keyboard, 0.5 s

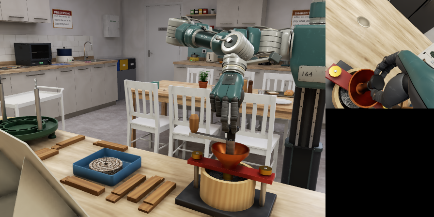R 185 222 717, 5 100 0, -45 2 -89, 29, tips 13 24 124, 24 67 125, 6 69 124, -10 43 56, -22 41 51. Base. Camera 1357, 0 24 97, 100 -1 0

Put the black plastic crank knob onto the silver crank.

> a2 r1 e60 j1 x15 thumb 0 -6 5 index 0 3 2 middle 0 3 2
